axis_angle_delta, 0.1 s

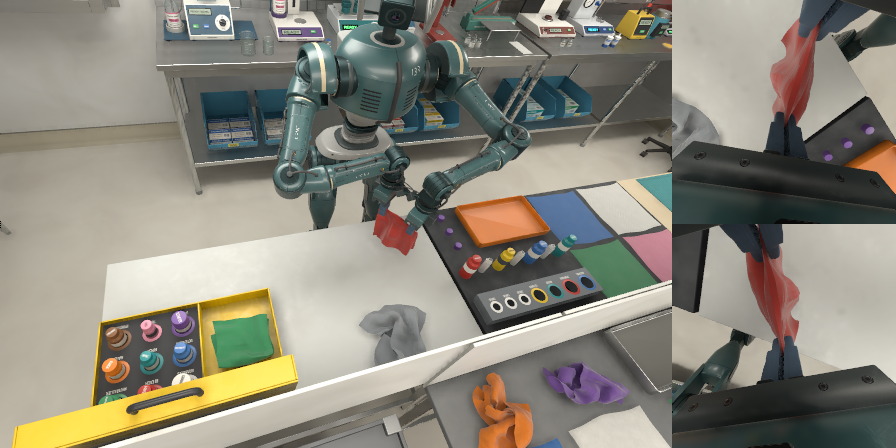R 328 -36 136, 6 4 -100, 57 -82 0, 3. L 420 21 136, -7 -2 -100, -56 83 2, 3. Base. Camera 950 -508 961, -57 28 -77, 30 94 13

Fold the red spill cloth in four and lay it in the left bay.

right position: 0.6 -0.8 -0.1; rotation: 0.00 0.00 1.00 7.5; gripper: 0.0
left position: -0.3 0.5 0.0; rotation: 0.01 -0.03 1.00 7.5; gripper: 0.0
base: 0.0 0.0 0.0
